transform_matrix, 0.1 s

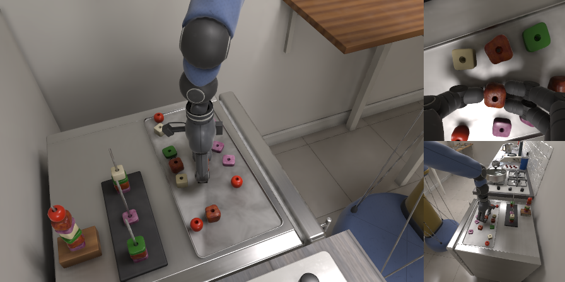R 836 -155 863, 0 0 -100, -28 -96 0, 28, tips 0 -26 159, 15 24 160, -15 25 160. Camera 971 361 1548, -20 -64 -74, -95 31 -1
matrix: 0.961 -0.276 0.002 0.836 -0.276 -0.961 0.002 -0.155 0.001 -0.003 -1.000 0.863; gripper: 0.028; thumb: 0.000 -0.026 0.159; index: 0.015 0.024 0.160; middle: -0.015 0.025 0.160

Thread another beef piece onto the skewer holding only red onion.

matrix: 0.961 -0.275 0.002 0.836 -0.275 -0.961 0.002 -0.155 0.001 -0.003 -1.000 0.863; gripper: 0.029; thumb: 0.000 -0.026 0.158
